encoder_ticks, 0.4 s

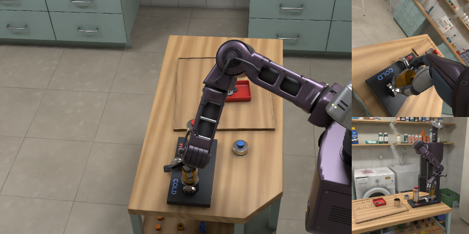R joints 104 19 -140 107 69 -75 155, 478 -153 106, 0 0 -100, 48 -88 0, 50, tips 12 7 105, 20 70 105, 5 70 105, -8 33 53, -19 34 47. Torso joints 763. Base. Camera 118 745 1319, 27 -64 -72, -94 -34 -6
3230,2269,455,3270,2829,1191,3807,50,12,7,105,20,70,105,5,70,105,-8,33,53,-19,34,47,763,0,0,2048

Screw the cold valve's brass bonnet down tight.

3216,2488,470,3415,2420,1375,3370,50,12,8,105,20,70,105,5,70,105,-8,33,55,-18,34,49,762,0,0,2048
